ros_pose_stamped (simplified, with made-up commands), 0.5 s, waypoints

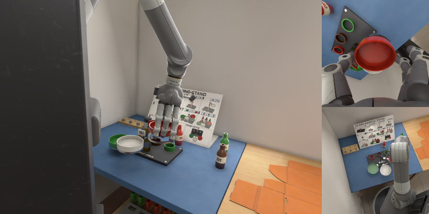R 245 -349 191, 5 16 -99, -98 22 -1, 106, tips 0 -67 176, 30 94 176, 0 62 178, -30 94 176. Base. Camera -484 -129 499, 92 -26 -29, -26 -96 5
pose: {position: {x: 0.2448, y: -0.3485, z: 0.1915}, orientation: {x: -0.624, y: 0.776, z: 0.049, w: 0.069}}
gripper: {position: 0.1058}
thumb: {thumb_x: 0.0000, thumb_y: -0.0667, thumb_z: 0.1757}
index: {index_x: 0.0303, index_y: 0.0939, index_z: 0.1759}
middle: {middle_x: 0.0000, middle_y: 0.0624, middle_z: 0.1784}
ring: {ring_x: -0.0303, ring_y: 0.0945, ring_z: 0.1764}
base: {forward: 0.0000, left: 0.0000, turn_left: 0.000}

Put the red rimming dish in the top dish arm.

pose: {position: {x: 0.2446, y: -0.3473, z: 0.1900}, orientation: {x: -0.624, y: 0.776, z: 0.053, w: 0.071}}
gripper: {position: 0.0907}
thumb: {thumb_x: 0.0000, thumb_y: -0.0517, thumb_z: 0.1763}
index: {index_x: 0.0303, index_y: 0.0940, index_z: 0.1758}
middle: {middle_x: 0.0000, middle_y: 0.0400, middle_z: 0.1776}
ring: {ring_x: -0.0303, ring_y: 0.0941, ring_z: 0.1766}
base: {forward: -0.0001, left: 0.0000, turn_left: 0.000}
